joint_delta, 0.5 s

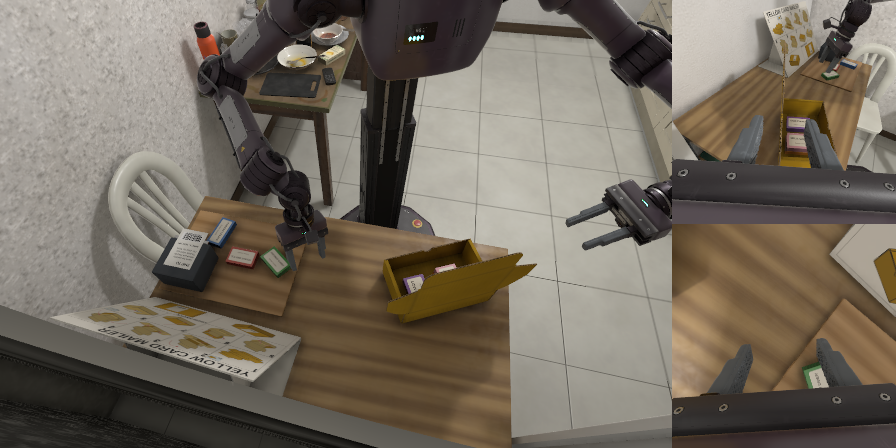R joints -21 50 2 114 -62 -45 69, 373 -337 118, 27 -1 -96, 31 -95 10, 68. L joints 39 47 -31 70 -84 32 9, 525 194 302, 5 -93 -37, -100 -5 -1, 44. Torso joints 908. Base. Camera 804 -309 906, -55 6 -83, 18 98 -5

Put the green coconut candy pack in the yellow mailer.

R225547734491563663279500 L503498497495499500498500 B500500500
